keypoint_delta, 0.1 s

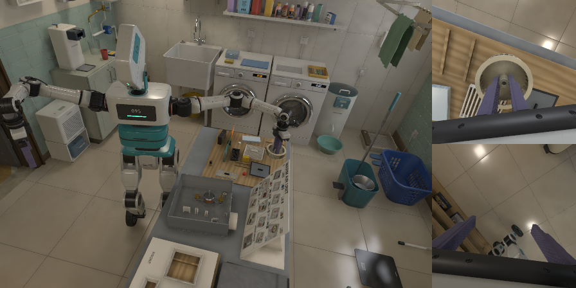R -780 835 915, -1 100 0, -58 0 82, 128. L 442 1021 1281, 0 100 0, 26 0 -97, 21. Base. Camera 1105, 4 61 79, 100 -7 0

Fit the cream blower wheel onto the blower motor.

R500500500 L475470479493501520506501480
